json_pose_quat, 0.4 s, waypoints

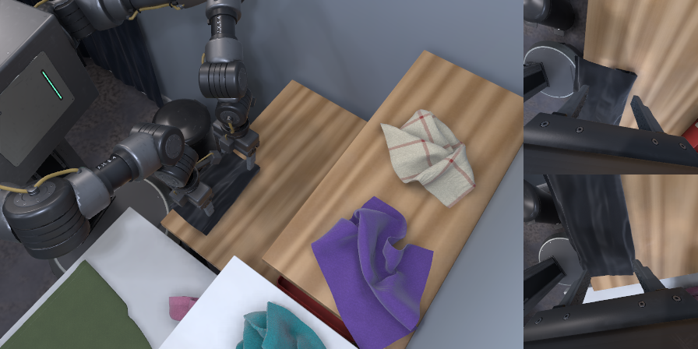R 494 41 873, 1 6 -100, 98 -19 0, 76. L 526 200 873, -1 -6 -100, 98 -20 0, 76. Base. Camera 858 -269 1842, -23 41 -88, 90 44 -3
{"right": {"position": [0.494, 0.041, 0.873], "rotation": [0.019, -0.771, -0.636, -0.022], "gripper": 0.076}, "left": {"position": [0.526, 0.200, 0.873], "rotation": [0.019, 0.773, 0.634, -0.022], "gripper": 0.076}, "base": [0.000, 0.000, 0.000]}

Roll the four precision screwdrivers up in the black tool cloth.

{"right": {"position": [0.521, 0.039, 0.873], "rotation": [0.037, -0.772, -0.632, -0.047], "gripper": 0.079}, "left": {"position": [0.551, 0.189, 0.873], "rotation": [0.042, 0.770, 0.635, -0.047], "gripper": 0.079}}
